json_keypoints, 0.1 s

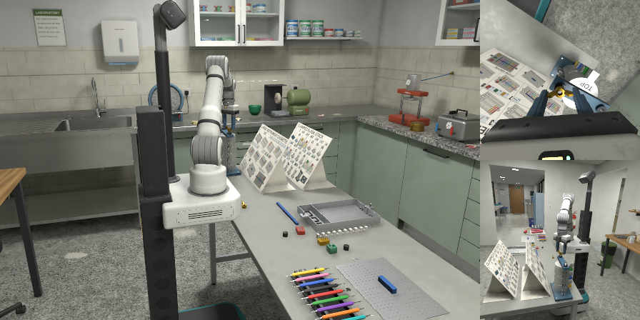R 301 585 284, 1 1 -100, -57 82 0, 49. Base. Camera -203 -1333 713, 27 91 -30, 96 -28 0
{"arm": {"points": [300.3, 584.0, 403.6, 321.1, 556.3, 283.6, 281.6, 613.0, 283.6]}, "base": [0.0, 0.0, 0.000]}

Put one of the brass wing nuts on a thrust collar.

{"arm": {"points": [300.3, 584.1, 400.4, 318.4, 560.3, 280.4, 284.4, 609.2, 280.3]}, "base": [0.2, 0.0, 0.000]}
